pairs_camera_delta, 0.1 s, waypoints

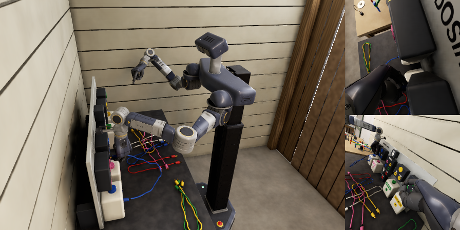R -241 -232 1722, -6 98 18, -59 11 -80, 0, tips 33 78 94, 29 110 121, 6 41 64, -10 38 59, -22 37 54. L -279 200 1187, -43 46 78, -44 -86 26, 1, tips 2 -43 122, 24 -58 127, 5 -59 127, -10 -41 62, -21 -40 56. Base. Camera 1014, 2 -86 -51

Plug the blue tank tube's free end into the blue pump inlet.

R: position x=-5 y=+2 z=+1 rotation rx=+0.0 ry=+0.2 rz=-0.3 thumb thumb_x=+0 thumb_y=+0 thumb_z=+1 index index_x=+0 index_y=+0 index_z=+0 middle middle_x=+0 middle_y=+0 middle_z=+0 ring ring_x=+0 ring_y=+0 ring_z=+0 little little_x=+0 little_y=+0 little_z=+0 | L: position x=-18 y=+0 z=+5 rotation rx=+0.2 ry=-0.7 rz=+1.0 grip=-1 thumb thumb_x=+14 thumb_y=-10 thumb_z=-3 index index_x=-2 index_y=+10 index_z=-4 middle middle_x=+1 middle_y=+13 middle_z=-5 ring ring_x=+0 ring_y=+0 ring_z=-1 little little_x=+0 little_y=+0 little_z=+0 | base forward=+0 left=+0 turn_left=-0.1
